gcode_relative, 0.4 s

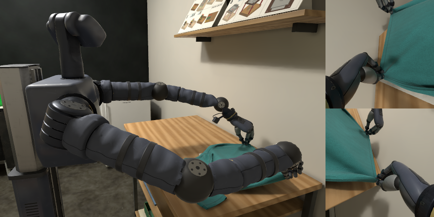R 773 -196 871, 40 8 -91, 52 80 30, 0, tips 14 44 124, 21 54 127, 3 47 125, -12 47 121, -27 49 109. L 790 90 872, 29 13 -95, -59 80 -7, 0, tips 13 -38 125, 19 -51 126, 4 -45 124, -13 -47 122, -27 -49 109. Base. Camera 204 -758 1300, 19 95 -26, 98 -20 -1

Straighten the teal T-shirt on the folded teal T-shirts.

T2 G91 G1 X0.0 Y0.9 Z1.9
T2 M100 (thumb) 1.4 -10.9 -9.2
T2 M100 (index) -1.2 6.4 -4.7
T2 M100 (middle) 0.1 2.3 -1.9
